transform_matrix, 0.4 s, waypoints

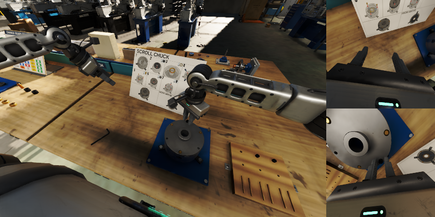R 423 15 110, 0 0 -100, 60 80 0, 21. L 468 415 208, 40 -30 -86, -61 -80 0, 70. Base. Head 19 47. Camera 116 25 492, 65 22 -73, 32 -95 0
right matrix: -0.803 0.597 -0.005 0.423 0.597 0.803 0.000 0.015 0.004 -0.002 -1.000 0.110; gripper: 0.021
left matrix: 0.687 -0.606 0.402 0.468 -0.525 -0.795 -0.303 0.415 0.503 -0.003 -0.864 0.208; gripper: 0.070
base: 0.000 0.000 0.000
head: 0.327 0.820

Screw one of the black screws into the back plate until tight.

right matrix: -0.967 -0.256 -0.003 0.424 -0.256 0.967 0.006 0.015 0.002 0.006 -1.000 0.111
head: 0.326 0.818
